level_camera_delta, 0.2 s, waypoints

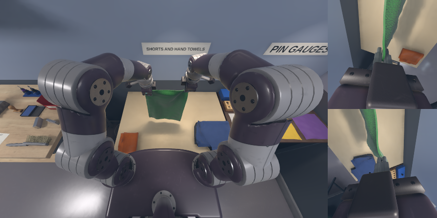R 132 459 442, 1 95 31, 2 -31 95, 2. L -85 495 449, 1 95 32, -2 32 -95, 7. Base. Head 0 56. Camera 1695, 0 83 56, 100 0 0

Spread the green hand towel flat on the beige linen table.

R500500500500500500498 L500500500500500500498
